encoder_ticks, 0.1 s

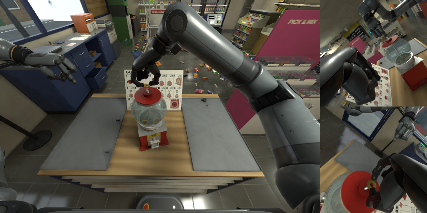R joints 77 41 -40 108 100 -84 -6, 479 54 385, -2 -3 -100, 3 100 -4, 8, tips 17 28 108, 25 60 109, 6 45 65, -13 42 58. L joints 31 63 17 88 120 -103 -47, 520 362 383, 9 -40 -91, -19 89 -41, 0, tips 24 -44 81, 23 -47 124, 6 -44 75, -13 -41 67. Torso joints 751. Base. Head 0 46. Camera 131 0 627, 70 0 -72, 0 -100 0
2918,2515,1596,3275,3183,1087,1981,8,17,28,108,25,60,109,6,45,65,-13,42,58,2405,2759,2242,3047,3411,872,1511,0,24,-44,81,23,-47,124,6,-44,75,-13,-41,67,751,0,0,2048,2048,2571

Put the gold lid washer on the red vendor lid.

2915,2517,1594,3280,3176,1091,1979,0,18,31,107,25,56,107,6,45,65,-13,41,59,2406,2759,2242,3047,3411,872,1511,0,24,-44,80,23,-47,124,6,-44,75,-13,-40,67,751,0,0,2048,2048,2571
